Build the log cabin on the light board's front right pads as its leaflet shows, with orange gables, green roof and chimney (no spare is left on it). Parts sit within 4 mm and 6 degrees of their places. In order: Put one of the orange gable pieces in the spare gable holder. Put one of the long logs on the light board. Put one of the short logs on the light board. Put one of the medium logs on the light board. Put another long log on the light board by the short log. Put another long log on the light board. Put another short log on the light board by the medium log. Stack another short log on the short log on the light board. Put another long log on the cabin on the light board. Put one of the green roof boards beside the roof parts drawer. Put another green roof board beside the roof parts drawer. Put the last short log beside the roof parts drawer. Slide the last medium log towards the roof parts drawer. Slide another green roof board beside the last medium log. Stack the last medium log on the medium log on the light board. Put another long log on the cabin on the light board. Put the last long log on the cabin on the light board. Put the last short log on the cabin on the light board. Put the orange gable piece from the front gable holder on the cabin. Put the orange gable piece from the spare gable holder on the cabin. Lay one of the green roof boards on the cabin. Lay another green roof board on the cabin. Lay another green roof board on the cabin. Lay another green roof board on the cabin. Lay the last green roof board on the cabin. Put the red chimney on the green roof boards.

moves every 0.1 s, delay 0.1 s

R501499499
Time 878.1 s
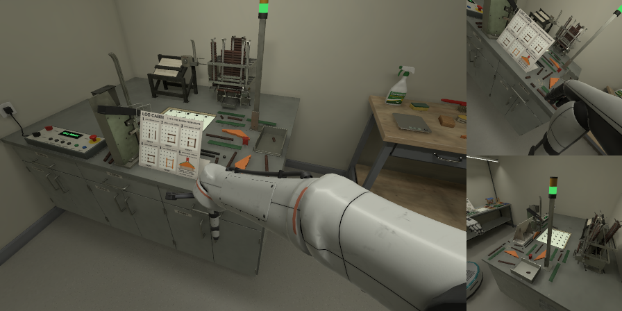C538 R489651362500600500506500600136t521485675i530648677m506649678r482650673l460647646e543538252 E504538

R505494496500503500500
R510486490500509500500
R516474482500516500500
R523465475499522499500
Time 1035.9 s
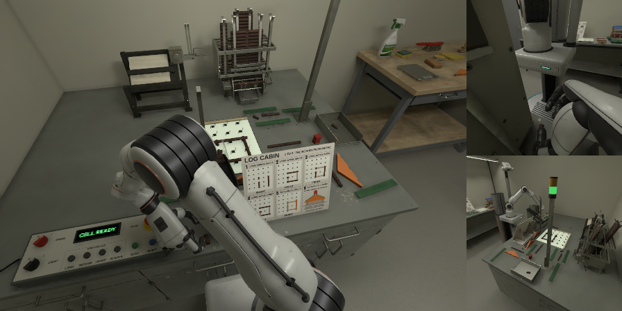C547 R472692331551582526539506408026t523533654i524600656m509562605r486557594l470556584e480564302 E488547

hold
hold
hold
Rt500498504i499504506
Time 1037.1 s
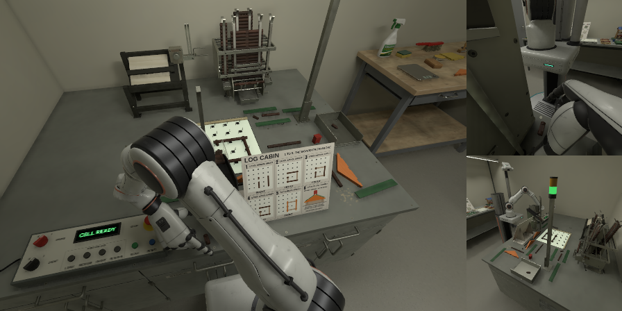C547 R473693331550582527541506409098t522486676i521649676m509562605r486557594l470556584e479564303 E488547

hold
R501507496499500499500t500506501i500492502
R502514493498500497500t500512501i500486502
R505516495498500497500t500516501i500482501
R508514499498500498500t500513500i500487500
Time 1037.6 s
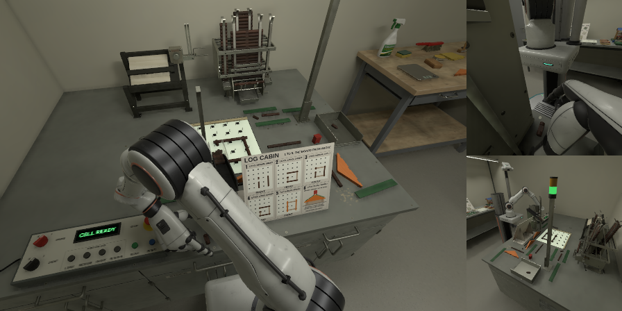C547 R473697330552581526541503409085t522493676i521638678m509562605r486557594l470556584e476569304 E488547

R507508501t500513500i500488500
R503502500499500500500t499514500i500487500
Rt500515500i500487500
Rt500512500i500488500
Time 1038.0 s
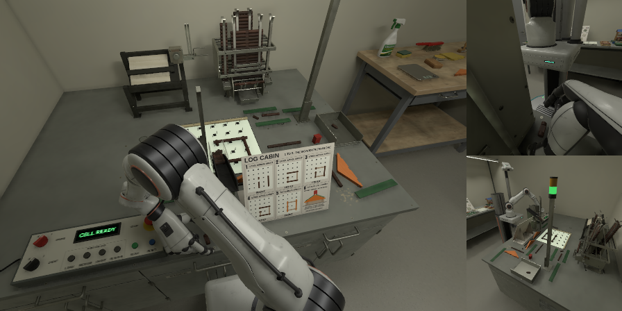C547 R475701330553581524541500409063t522508676i521623678m509562605r486557594l470556584e475571306 E488547

Rt500511500i500488500
Rt500510500i500488500
Rt500509500i500490500
Rt500509500i500495500
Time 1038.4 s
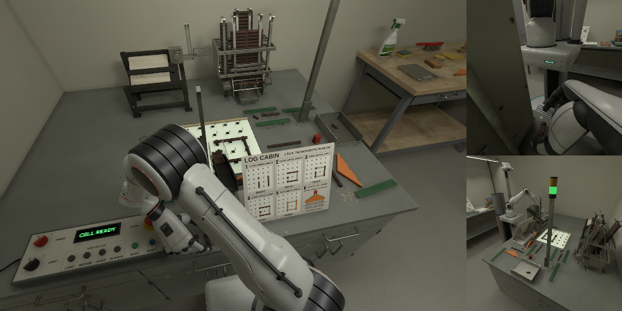C547 R475701330553581524541500409038t521524676i521605678m509562605r486557594l470556584e475571306 E488547

Rt500499500i500499500
Rt500503499i500494499m500500498r500500498l501500498
Rt500501500i500499500m500500501r499500500l501500500
R500502500i500499500m499500500
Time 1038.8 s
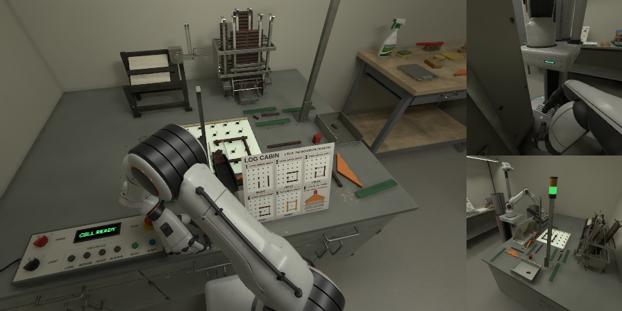C547 R475701330553581524541500409033t521528676i522602678m509562605r486557594l470556584e475571306 E488547

R500509501t500506500i500497500m500500499r500500498l500500499
R500513501500501500500t500499500i500501500m500500501r500500501l500500501
R501514500t500503500i500497500m500501500r500500499l501500500
R501511500t500499500i500502500m500501502r500500501l500500502
